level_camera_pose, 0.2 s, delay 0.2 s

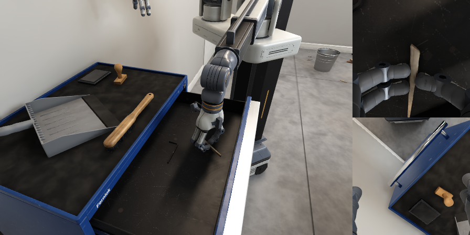R -152 183 1011, 0 100 0, 41 0 -91, 126, tips 0 -75 146, 12 74 147, -12 74 147. L 92 512 535, -3 100 -1, 81 3 59, 5, tips 0 13 129, 12 -9 130, -12 -9 130. Camera 534, -1 59 80, 100 2 0
R462546503500600500541500409126t500500500i500500500m500500500 L523628384497600499581503559005t500500500i500500500m500500500

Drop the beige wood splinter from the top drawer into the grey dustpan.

L509609386487599491588516546000t500496498i500503499m500503498
